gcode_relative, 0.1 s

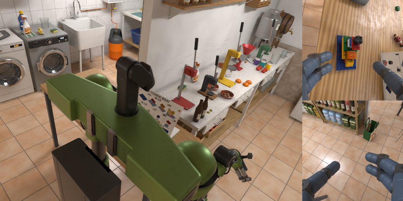R 576 -306 389, 40 -59 -70, -84 -54 -2, 43, tips 0 -30 145, 12 30 146, -12 30 146. L 418 626 212, 36 50 -78, 91 -2 41, 69, tips 0 44 145, 12 -43 147, -12 -43 146. Base. Camera -315 -373 1259, 63 52 -58, 70 -71 12

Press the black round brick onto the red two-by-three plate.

M2
